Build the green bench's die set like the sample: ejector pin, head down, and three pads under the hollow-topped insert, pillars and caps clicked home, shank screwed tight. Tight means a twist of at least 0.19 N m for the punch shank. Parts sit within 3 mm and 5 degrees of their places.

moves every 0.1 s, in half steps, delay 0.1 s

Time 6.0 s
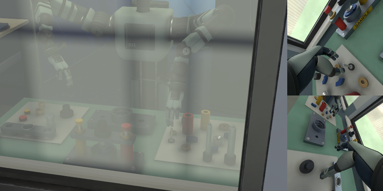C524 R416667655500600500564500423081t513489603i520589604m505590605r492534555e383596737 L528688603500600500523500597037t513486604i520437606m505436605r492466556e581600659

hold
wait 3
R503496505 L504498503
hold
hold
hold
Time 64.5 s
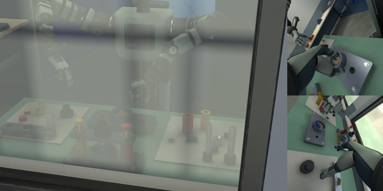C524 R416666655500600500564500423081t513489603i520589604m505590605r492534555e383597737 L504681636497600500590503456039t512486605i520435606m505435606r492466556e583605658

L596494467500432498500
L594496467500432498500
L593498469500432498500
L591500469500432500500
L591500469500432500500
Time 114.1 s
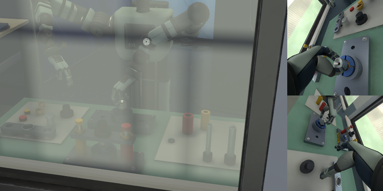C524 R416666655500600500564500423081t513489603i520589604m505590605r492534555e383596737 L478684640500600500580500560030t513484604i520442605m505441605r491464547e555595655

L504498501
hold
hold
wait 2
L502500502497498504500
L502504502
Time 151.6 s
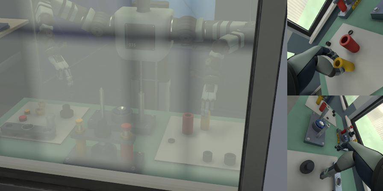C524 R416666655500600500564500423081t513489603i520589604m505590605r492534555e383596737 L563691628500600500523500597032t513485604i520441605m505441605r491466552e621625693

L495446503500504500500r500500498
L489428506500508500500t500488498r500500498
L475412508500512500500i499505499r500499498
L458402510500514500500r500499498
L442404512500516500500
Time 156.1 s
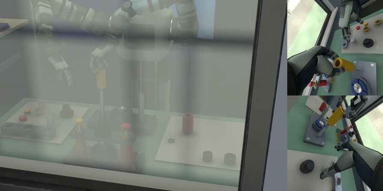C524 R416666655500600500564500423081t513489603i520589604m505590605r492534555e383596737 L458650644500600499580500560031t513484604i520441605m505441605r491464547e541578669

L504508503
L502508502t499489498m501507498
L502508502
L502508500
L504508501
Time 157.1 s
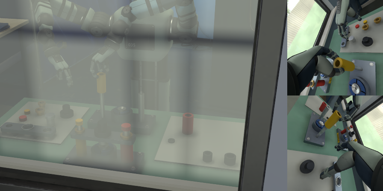C524 R416666655500600500564500423081t513489603i520589604m505590605r492534555e383596737 L458655644500600499580500560031t512485604i520441605m506441605r491464547e541579667

hold
hold
hold
L504508503
L504520503t502488498
L504536503
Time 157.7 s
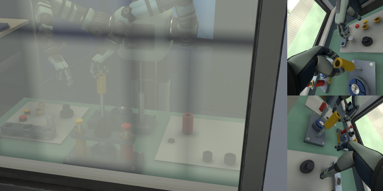C524 R416666655500600500564500423081t513489603i520589604m505590605r492534555e383596737 L458657645500600499580500560031t512485604i520441605m506441605r491464547e540580666

L504550501
L502566500
L502574502e482544471
L504572503
L504564503
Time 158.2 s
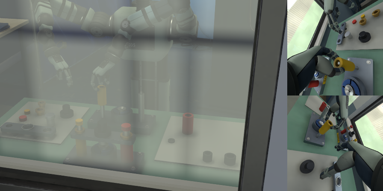C524 R416666655500600500564500423081t513489603i520589604m505590605r492534555e383596737 L458673644501600499580500560031t513485604i520441605m506441605r491464547e536589661

L504548503
L504534503
L504522503
L504512503
L504506503
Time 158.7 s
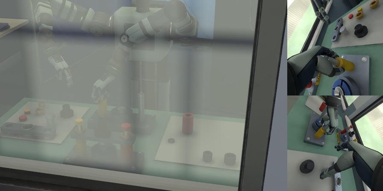C524 R416666655500600500564500423081t513489603i520589604m505590605r492534555e383596737 L458684644501600499580500560031t513484604i520441605m506441605r491464547e533594658

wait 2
Lt501492499i499504499m499506498
L504498501t500497500i500501500m500502500
L504496501t500501500i500499500m500499500
L504492503
L504480503t500501500i500499500m500499500
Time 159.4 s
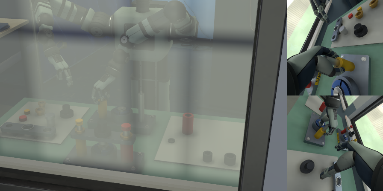C524 R416666655500600500564500423081t513489603i520589604m505590605r492534555e383596737 L458684644501600499580500560033t513485604i520440605m506440605r491464547e533594658

L502466502t500501500
L502446502t500503500i500498500m500498500
L506428501t500506500i500493500m500493500r500501503
L521420495500496500500t500509500i500490500m500489500r500501504
L542424490500492500500t500511500i500488500m500488500r500501505e552464516
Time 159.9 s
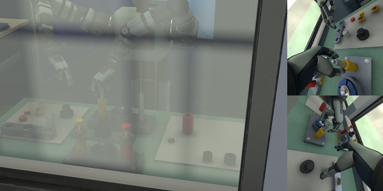C524 R416666655500600500564500423081t513489603i520589604m505590605r492534555e383596737 L459671644500600499580500560043t513490604i520434605m506434606r491465549e538585663

L574450480500486500500t500511500i500489500m500489500r500501505
L599478474500480500500t500506500r500501504
L610496469500476500500
L610502469500474500500
L609506471500474500500
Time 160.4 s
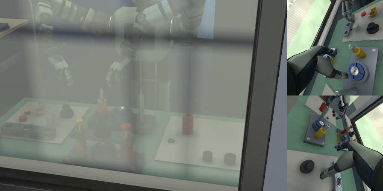C524 R416666655500600500564500423081t513489603i520589604m505590605r492534555e383596737 L478663639500600499570501571067t513501605i520422606m506421606r491466555e555581665

L607510471500472500500e580514506
L607514471500470500500
L609516471500470500500
L609516471500472500500
L607520471500472498500
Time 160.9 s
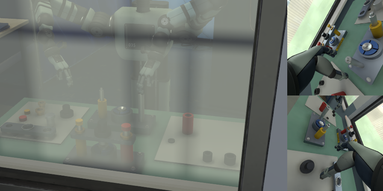C524 R416666655500600500564500423081t513489603i520589604m505590605r492534555e383596737 L510666631500600499547501588067t513501605i520421606m506421606r491466555e581585669

L607524471500474498500
L605528473500476500500e570546516
L598532476500478500500e568550518
L586534478500482500500
L567536483
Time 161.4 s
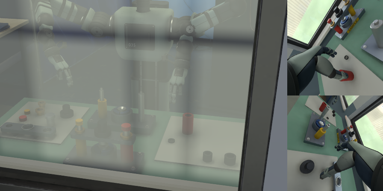C524 R416666655500600500564500423081t513489603i520589604m505590605r492534555e383596737 L535673624500600500528500596067t513501605i520421606m506421606r491466555e597594673

L546534488500496498500
L525530494
L510522497
L504514501
L500506502
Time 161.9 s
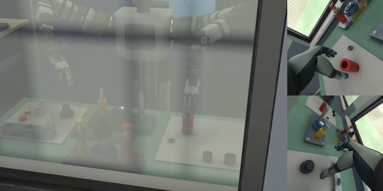C524 R416666655500600500564500423081t513489603i520589604m505590605r492534555e383596737 L546682621500600501523499597067t513501605i520421606m506421606r491466555e604602675

hold
hold
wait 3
L500500502
L498500502
hold
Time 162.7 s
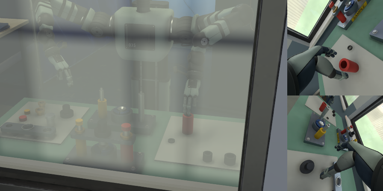C524 R416666655500600500564500423081t513489603i520589604m505590605r492534555e383596737 L545683621501600501523499597067t513501605i520421606m506421606r491466555e603602675

hold
hold
L502508502498500502500t500496500i500503500m499503500
L502520502t500495500i500504500m499505500
L502526502t500495500i500504500
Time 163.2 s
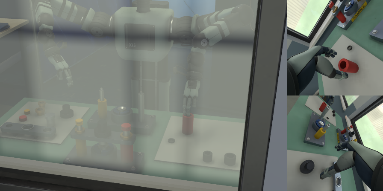C524 R416666655500600500564500423081t513489603i520589604m505590605r492534555e383596737 L545685621500600500523500597062t513498605i520424606m505424606r491466555e604603674

L502524502t499495500i500504500m500505500
L500520502t499495500i500504500m500505500
L502516502t500495500i500504500m500505500
L502508502t500496500i500504500m500505500
L502504502t500496500i500504500m500505500
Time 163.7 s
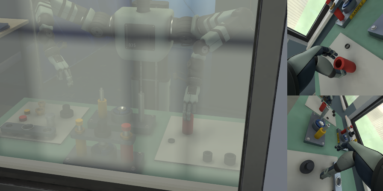C524 R416666655500600500564500423081t513489603i520589604m505590605r492534555e383596737 L545690621500600500523500597049t513492605i520429605m505430606r491466555e603605673

L500502502t500496500i500505500m500505500
Lt500496500i500505500m500506500
Lt500501500i500505500m500506500
Li500505500m500500499
Li500506500
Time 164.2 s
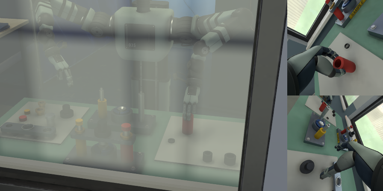C524 R416666655500600500564500423081t513489603i520589604m505590605r492534555e383596737 L545691621500600500523500597041t512490605i520436606m505437606r491466555e603606673

Lt500499500i500501500m500501500
Lt500494500i500502500m500504500
Lt501489499i499503499m500506499r500500498
L502496502t501487498i499506498m500507498
L500486502t501491499i499504499m500505499r500500497
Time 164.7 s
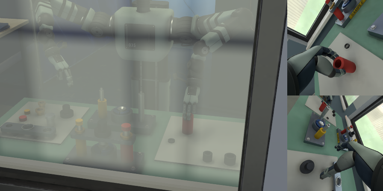C524 R416666655500600500564500423081t513489603i520589604m505590605r492534555e383596737 L545691621500600500523500597039t513489605i520438606m505438605r491466554e603606673

L497470504498502500500t500492499
L485452508498510500500r500500498
L470438514500516500500r500500498
L453426517502524500500t500491499i500505499r500500498e489466506
L440418522500530500500t500489499m500505498r500500498e483464506
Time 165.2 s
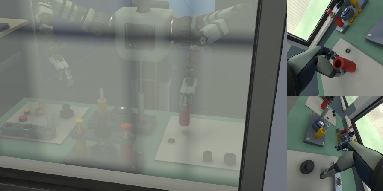C524 R416666655500600500564500423081t513489603i520589604m505590605r492534555e383596737 L539677623500600499534501594039t513489604i520438605m505438606r491466550e602599675

L436420523500534500500t500488499i500506499m500506498r500499498
L434424525502536500500i499505499r500499498
L432424524502536500500
L432426524500536500500r500499499
L428430526500536500500
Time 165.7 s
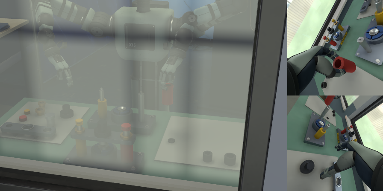C524 R416666655500600500564500423081t513489603i520589604m505590605r492534555e383596737 L523659628500600500560500580038t512489605i520438605m505438605r491465548e597591677

L423432527500534500500
L423440527500530500500
L430454526500524500500
L442480522500514500500
L459506516500506500500
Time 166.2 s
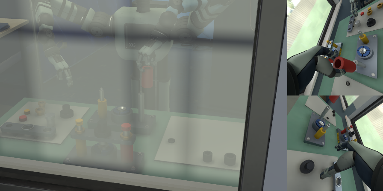C524 R416666655500600500564500423081t513489603i520589604m505590605r492534555e383596737 L503644634501600500579500561038t512489605i520438605m505438605r491464547e585580676

L480518509
L497520504
L504514501500500502500
L504506503
hold
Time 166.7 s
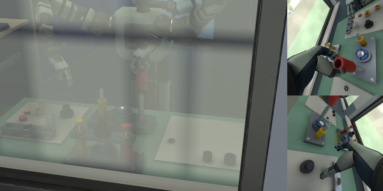C524 R416666655500600500564500423081t513489603i520589604m505590605r492534555e383596737 L499648635500600500580500560038t512489605i520438605m505438605r491464547e581580674

L502500502
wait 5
L504498503
hold
hold
hold
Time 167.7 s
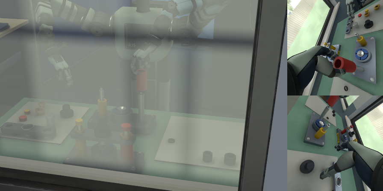C524 R416666655500600500564500423081t513489603i520589604m505590605r492534555e383596737 L499648636500600500580500560038t512489605i520438605m505438605r491464547e581580674

L500498500
L498500500498500498500e491504491
L498504500
L500508500
L502508502
L501508504
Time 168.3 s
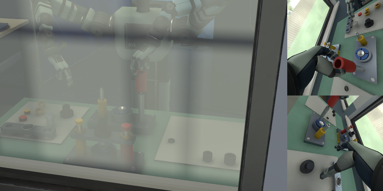C524 R416666655500600500564500423081t513489603i520589604m505590605r492534555e383596737 L499650635501600499580500560038t512489605i520438605m505438605r491464547e580581672

L502508502
L502508500
L502508502
L502508502
L502508502
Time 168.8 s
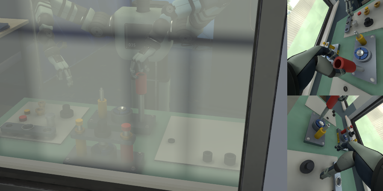C524 R416666655500600500564500423081t513489603i520589604m505590605r492534555e383596737 L498652635501600499580500560038t512489605i520438605m505438605r491464547e580582671

L504508503
L504508503
L502508502
L502508502
L502504502
